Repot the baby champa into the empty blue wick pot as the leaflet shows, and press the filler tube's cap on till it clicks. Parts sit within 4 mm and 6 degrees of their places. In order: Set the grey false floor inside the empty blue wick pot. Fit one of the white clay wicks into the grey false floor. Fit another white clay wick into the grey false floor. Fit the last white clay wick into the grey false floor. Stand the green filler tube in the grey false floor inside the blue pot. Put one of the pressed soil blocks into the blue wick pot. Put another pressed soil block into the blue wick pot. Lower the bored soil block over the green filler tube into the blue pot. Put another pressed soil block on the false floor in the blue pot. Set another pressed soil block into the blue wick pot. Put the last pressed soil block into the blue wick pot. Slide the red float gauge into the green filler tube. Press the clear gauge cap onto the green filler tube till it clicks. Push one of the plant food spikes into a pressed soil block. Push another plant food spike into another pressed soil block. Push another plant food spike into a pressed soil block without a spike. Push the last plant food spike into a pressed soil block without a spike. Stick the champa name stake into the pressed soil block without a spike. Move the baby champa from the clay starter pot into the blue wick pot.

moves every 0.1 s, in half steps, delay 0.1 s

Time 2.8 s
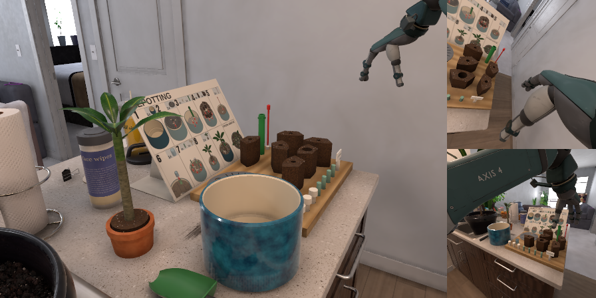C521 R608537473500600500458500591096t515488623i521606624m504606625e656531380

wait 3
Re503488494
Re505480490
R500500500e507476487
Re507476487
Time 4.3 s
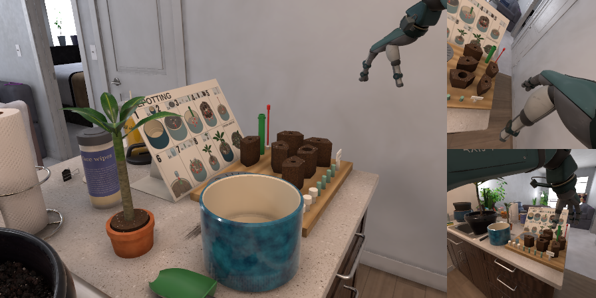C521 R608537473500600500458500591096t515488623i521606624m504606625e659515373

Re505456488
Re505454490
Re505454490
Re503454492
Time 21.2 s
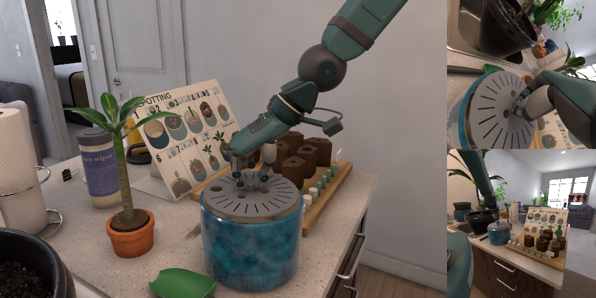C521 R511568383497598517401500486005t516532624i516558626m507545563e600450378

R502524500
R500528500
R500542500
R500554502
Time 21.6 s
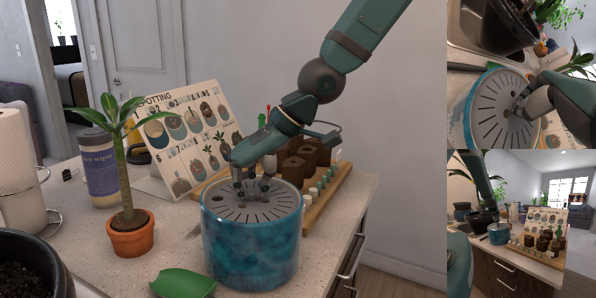C521 R511574384497598517401500486005t516532624i516558626m507545563e597452378

R502564500
R502568500
R500560500
R500544502498502500500
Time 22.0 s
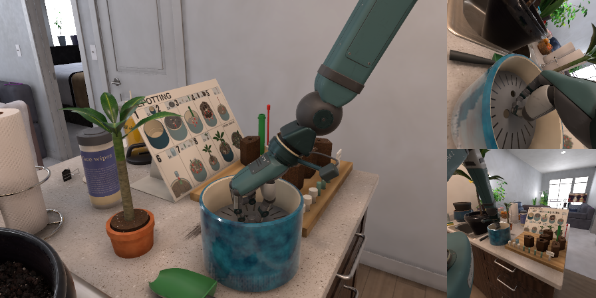C521 R512588384498599517401500486005t516532624i516558626m507545563e588460379

R500524502488516499500
R500506504478532498500
R501500506472538501500
R501498506472540503500
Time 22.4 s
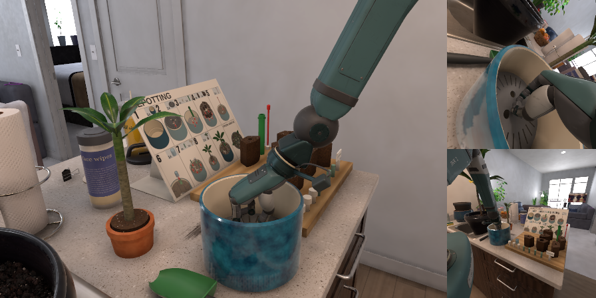C521 R512593384500600506400500502005t515532624i516558626m507545563e585464380

R503500506472540503500
R503500508474538504500
R503502506484524503500
R500506502
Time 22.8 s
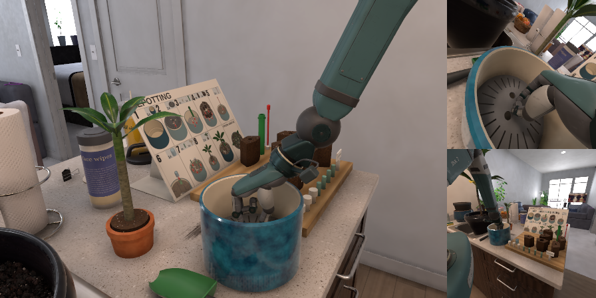C521 R512593384496599487405500530005t515532624i516558626m507545563e585464381

R500506500
R500504500
hold
Rt503509497
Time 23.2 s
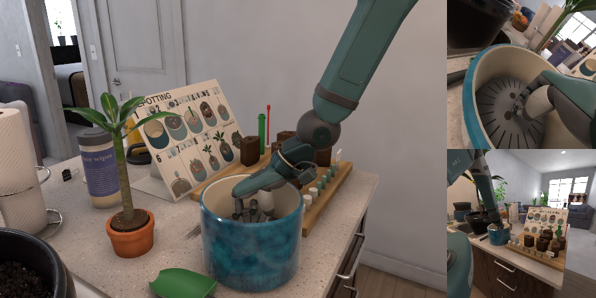C521 R512594384496599486405500531005t515532624i516558626m507545563e584465382

hold
hold
Rt501505499i501496499
Rt499500500i500500501
Rt500498500i500502500
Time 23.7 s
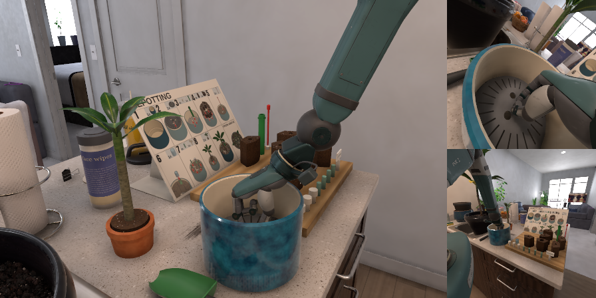C521 R512594384496599486405500531005t516532624i516558626m507545563e584465382

Rt499496500i499504499
Rt500492500i499510499m500500502
Ri499510499m500497504
Rt500498500i500506500m500500505
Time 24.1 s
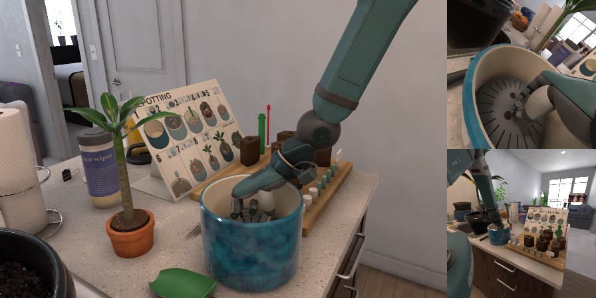C521 R512594384496599486405500531012t515527624i515563625m507545563e584465382

Rm500500506
Rt500501500m500500506
Rm500500505
Rm500500503
